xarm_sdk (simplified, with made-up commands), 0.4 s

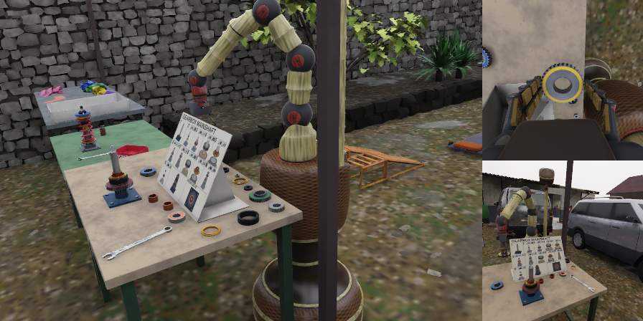R 329 -317 134, 0 1 -100, -100 2 0, 92. Base. Camera 985 1333 670, -42 -84 -35, -88 48 -7
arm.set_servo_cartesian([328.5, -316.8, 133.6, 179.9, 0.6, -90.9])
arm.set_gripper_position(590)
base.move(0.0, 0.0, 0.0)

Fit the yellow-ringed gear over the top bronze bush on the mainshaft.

arm.set_servo_cartesian([393.4, -383.1, 171.0, 179.8, 0.6, -90.9])
arm.set_gripper_position(530)
base.move(0.1, 0.0, 0.0)
